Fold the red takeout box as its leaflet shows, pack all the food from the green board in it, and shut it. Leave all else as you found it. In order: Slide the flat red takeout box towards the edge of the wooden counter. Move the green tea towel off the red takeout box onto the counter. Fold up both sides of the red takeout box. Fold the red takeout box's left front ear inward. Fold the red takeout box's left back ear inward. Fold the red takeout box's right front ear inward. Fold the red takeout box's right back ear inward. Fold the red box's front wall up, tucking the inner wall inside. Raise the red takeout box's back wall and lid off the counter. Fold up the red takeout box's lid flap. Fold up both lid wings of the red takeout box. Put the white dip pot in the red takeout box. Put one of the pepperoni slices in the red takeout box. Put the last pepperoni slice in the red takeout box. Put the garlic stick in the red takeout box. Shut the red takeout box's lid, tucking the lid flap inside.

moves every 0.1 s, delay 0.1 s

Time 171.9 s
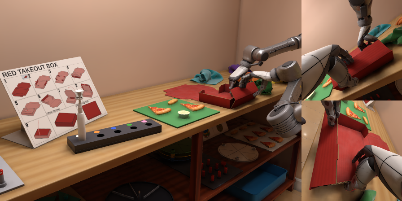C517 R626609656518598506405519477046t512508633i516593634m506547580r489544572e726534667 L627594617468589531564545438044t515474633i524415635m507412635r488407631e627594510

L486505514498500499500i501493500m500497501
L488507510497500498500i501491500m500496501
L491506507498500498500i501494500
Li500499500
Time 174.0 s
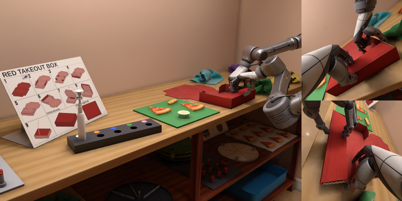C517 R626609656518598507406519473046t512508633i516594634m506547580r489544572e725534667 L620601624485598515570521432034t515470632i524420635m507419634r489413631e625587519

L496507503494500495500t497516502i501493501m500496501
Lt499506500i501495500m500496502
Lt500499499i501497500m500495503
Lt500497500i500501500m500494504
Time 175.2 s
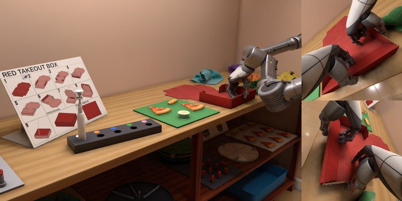C517 R626609656518598506406519473046t512508633i516593635m506547580r489544572e726534667 L619606625518597482569474433038t514477634i525423635m506422635r489424631e622571532

L499506500490500489500t500493499i499501500m500501500e498479514
L499504500495500495500t500493499e499489507
Lt500493499
L499502499t500492499
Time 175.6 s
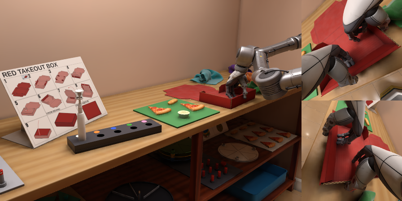C517 R626608656518598506406519473046t512508633i516593635m506547580r489544572e725534667 L619607625530591470565458437037t514477634i524425635m506422635r489425631e621566536

Lt501489498i500502500m500503499r500501500
R505512500501496493500 Lt501488498i500503499r500502500
R503499504501488493500 L499503499t501487497i500504499m500503499
R501485507501483494500i503500500 Lt501486497i500504499
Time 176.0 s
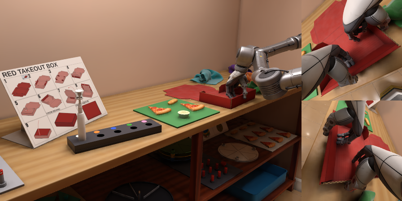C517 R627608657519598507407520469047t512508633i517595635m506547580r489544572e724533667 L619607625530591471565458437035t514476634i525426634m506423635r489427631e621566535

R497472508501481496500 L500502498t501485497i500504500
R501465505501485499500i498499499 L502501496t500486498i499505500m500502500
R514467499500493500500i497499499 Lt500485497i499506499m500503500r500501500
R528469495499501501500e526480509 L502502496t500485497i499509498m500504500r500502500e502502501
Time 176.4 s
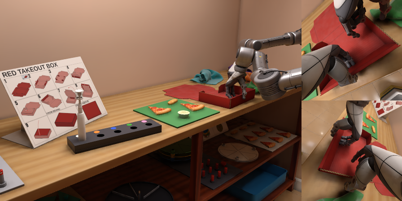C517 R627597660519597513417523449046t512508633i518594635m506547580r489544572e725527667 L619608625530591471565458437029t515471633i525426635m506424635r489427631e620566535

R538471492499509501500 Lt500485496i499511497m500506499r500502500e502502500
R535477491499511501500 L502502497t500484496i499511497m500506498r500502500
R519488494 L502502497t500483496i499512497m500507498r500503499
R505497497 Lt499483495
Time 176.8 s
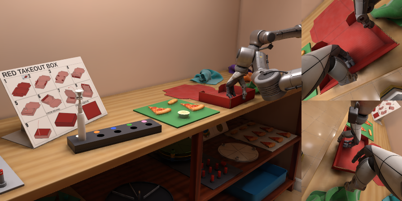C517 R641586658518598510412521457046t512508633i517593634m506547580r489544572e740519671 L620608624530591470565458437026t516469633i525427635m506425635r489429631e621567534

R499501498 Lt499482495i499513497m500508498r500504499
L500502498t500480494m500508497r500503499
Lt500479493i498513496
Lt500478493i498514496
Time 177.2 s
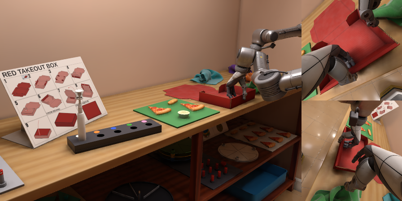C517 R641586657519598509412521458046t512508633i517593634m506547580r489544572e740519671 L619608624530591471565458437025t515469633i525428635m507426635r489430631e621567534

Lt500477493m499508497
Lt500476492i498515495m499509497
R500499498 L500502498t500475491
R500498497 Lt500474491i498516495
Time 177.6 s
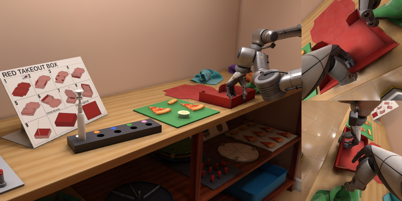C517 R641586657519598509412521458046t512508633i517593634m506547580r489544572e740519671 L620608624530591471565458436025t516468633i525428635m506426635r489430631e621567534

Lt500474491i499517495m500510497r500503499
Lt499473490m500510496
Lt499472490i498518494
Lt499472490m500510496
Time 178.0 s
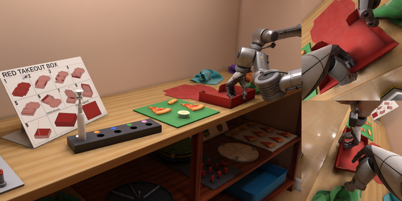C517 R641586657519598509412521458046t512508633i517593634m506547580r489544572e740519671 L619608624530591471565458436023t516467632i525429635m506427635r489431630e620567534

Lt499472489i498518494r500503500
Lt499470488i498521493m500512495
Lt499470488m500512495r500503500
Lt499471488i497521492m499512495r500504499
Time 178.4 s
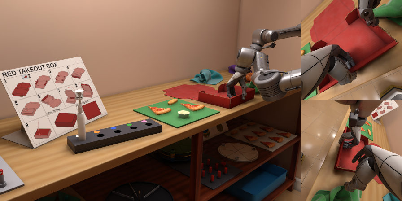C517 R641586657519598509412521458046t512508633i517593634m506547580r489544572e740519671 L619608624530591470565458437016t517463631i526431634m507429635r489432630e621567534

R501499499 Lt498473489r500504499
Lt498475489i497521492m499511495r500504499
Lt497475489r500504499
Lt497475489m500510497
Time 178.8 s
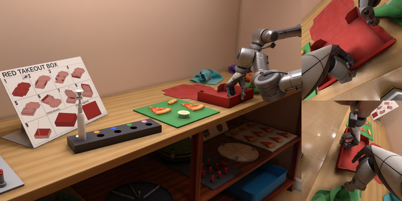C517 R641586657519598509412521458046t512508633i517593634m506547580r489544572e740519671 L619609624530591471565458437007t517458631i526435634m506434633r489435630e621567534

Lt497474488
Lt497473488i495520492m500510497r500503499
Lt497472488
Lt497472487
